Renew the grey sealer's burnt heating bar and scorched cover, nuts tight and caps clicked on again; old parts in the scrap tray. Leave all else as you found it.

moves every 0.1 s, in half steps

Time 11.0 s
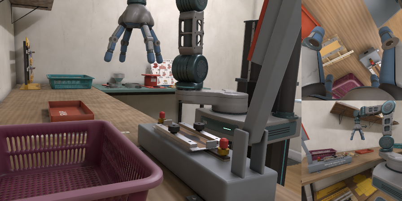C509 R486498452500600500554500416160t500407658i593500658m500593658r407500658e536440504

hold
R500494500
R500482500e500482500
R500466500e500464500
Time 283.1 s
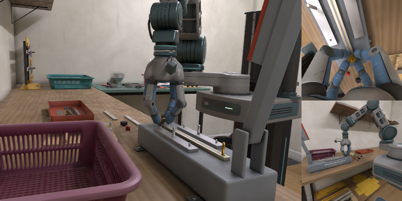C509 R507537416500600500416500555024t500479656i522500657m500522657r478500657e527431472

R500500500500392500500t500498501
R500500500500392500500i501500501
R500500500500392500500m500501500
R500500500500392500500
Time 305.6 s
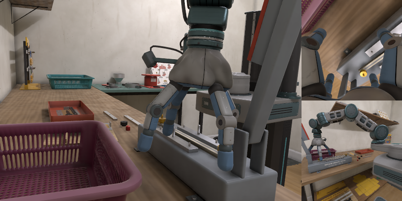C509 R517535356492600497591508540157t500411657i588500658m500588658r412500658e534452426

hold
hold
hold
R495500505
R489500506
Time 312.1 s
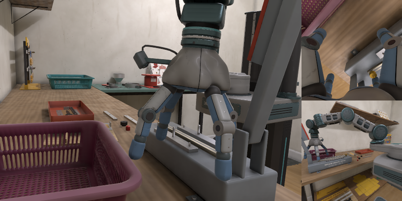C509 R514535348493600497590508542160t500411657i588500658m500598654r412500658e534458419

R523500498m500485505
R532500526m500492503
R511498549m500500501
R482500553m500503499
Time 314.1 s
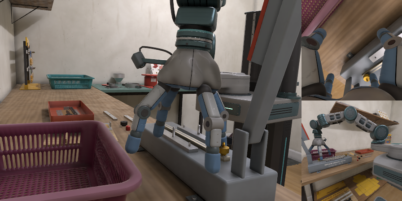C509 R512535354492600497591508540158t500411657i588500658m500589658r412500658e532455425

R504498468
R511498461
R514496458m500492503
R512500470m500486506
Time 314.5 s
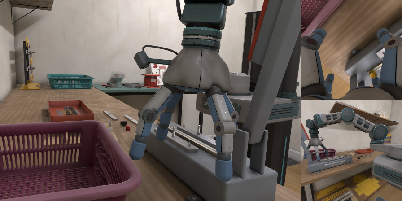C509 R515535348492600497590508542160t500411657i588500658m500598654r412500658e535458419

R520500500m500486505
R532500526m500492503
R513498547m500499500e495478546
R483500554m500503499
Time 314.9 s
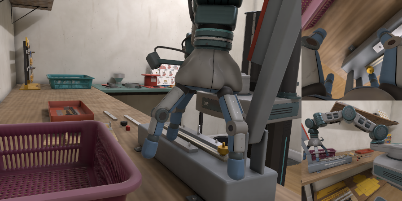C509 R519535350492600496591509540154t500411657i588500658m500585659r412500658e536455423

R463500532
R465498499
R481500480
R497500475
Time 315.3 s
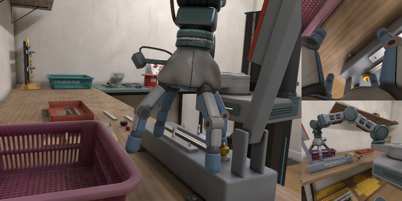C509 R512535354492600497591508540158t500411657i588500658m500589657r412500658e532455425

R504500470
R510498461
R512498458m500492503
R514500470m500486506
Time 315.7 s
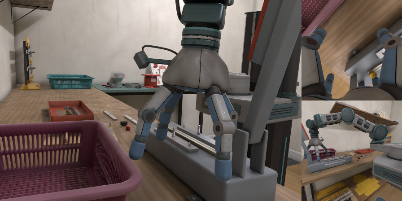C509 R514535349493600497590508542160t500411657i588500658m500599653r412500658e534458419

R523500498m500485506
R535500521m500492503
R526498521m500499500
Rm500503499
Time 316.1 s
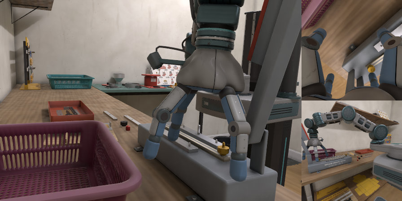C509 R519535349492600497591509540154t500411657i588500658m500585659r412500658e537456421

hold
hold
R486498528m500501499
R470500549
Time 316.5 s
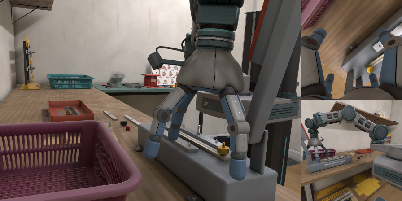C509 R519535351492600497591509540157t500411657i588500658m500588658r412500658e536455423

R461498533
R465500499e482514497
R482502478
R497500475
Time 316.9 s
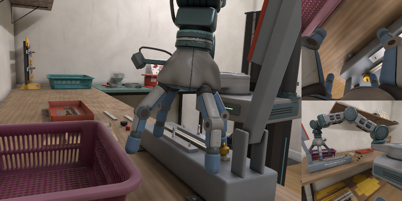C509 R512535354492600497591508540158t500411657i588500658m500589657r412500658e532456425

R506498469
R512498460
R512498458m500492504
R514500472m500486506
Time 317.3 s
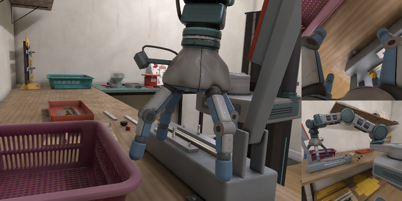C509 R514535348493600497590508542160t500411657i588500658m500598654r412500658e534459419

R522500500m500485506
R530500526m500492503
R511498547m500499500
R482498553m500503499
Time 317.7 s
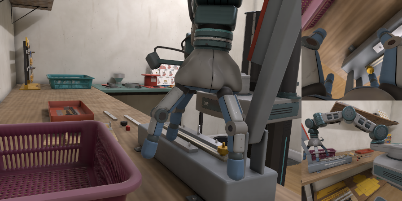C509 R518535352492600496591509540154t500411657i588500658m500585659r412500658e536455423

R465498532
R465500499
R481502480
R497500473m500501499
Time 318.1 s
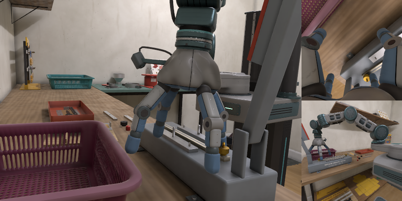C509 R512535354492600497591508540158t500411657i588500658m500589658r412500658e532455425

R506498469
R511498461
R514496458m500493503
R514500470m500486505e512520478
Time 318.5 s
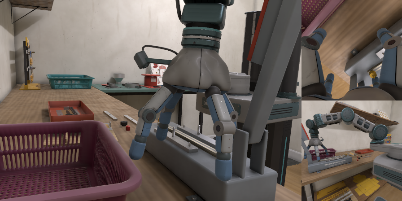C509 R514535348492600497590508542160t500411657i588500658m500598654r412500658e534458419

R521500498m500485505
R530500524m500493502
R511498547m500500501
R483500556m500503500
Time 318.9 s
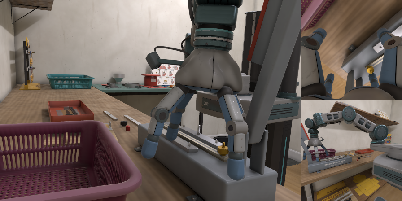C509 R519535352492600496591509540155t500411657i588500658m500586658r412500658e536456423

R465500532m500503499
R465498499
R480500478
R497502473
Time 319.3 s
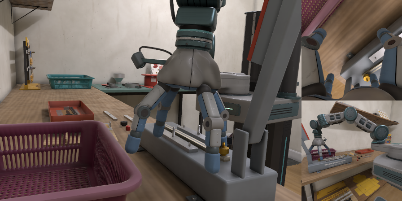C509 R512535354492600497591508540159t500411657i588500658m500589657r412500658e532456425

R506500471
R511498461
R512498460m500491504
R514500472m500485506
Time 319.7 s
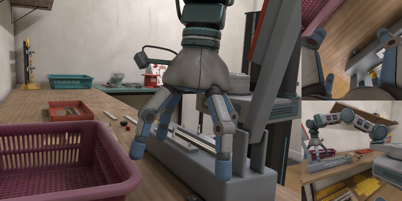C509 R514535348493600497591508542160t500411657i588500658m500598654r412500658e534459419

R523500498m500485506
R530500526m500492503e507486528
R511498547m500500499
R481498555m500503499
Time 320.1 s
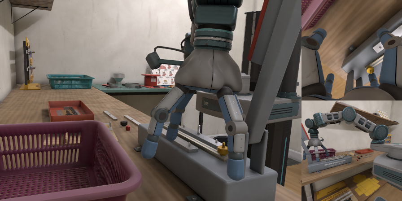C509 R518535352492600496591509540154t500411657i588500658m500585659r412500658e535456424

R465500532
R465500499
R482502478
R497500473
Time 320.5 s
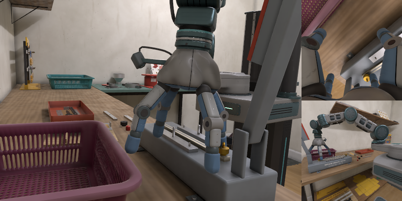C509 R512535354492600497591508540158t500411657i588500658m500589658r412500658e532456425

R506498469
R511498461
R515498456m500493502
R514500468498506502500m500486505
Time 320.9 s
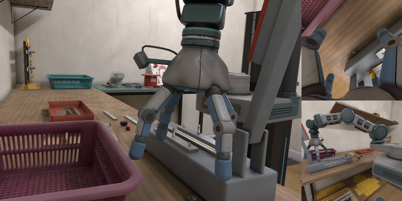C509 R515535348493600497590508542160t500411657i588500658m500598654r412500658e534459419

R521500498m500486505
R532498523
R524498521m500499500
R511500508m500503499
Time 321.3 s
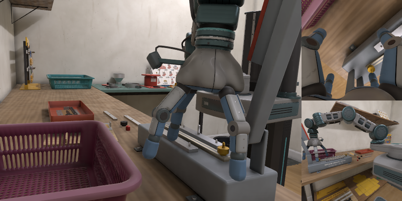C509 R519535350492600496591509540154t500411657i588500658m500585659r412500658e537457421

hold
hold
R484498528e487496526
R470498549
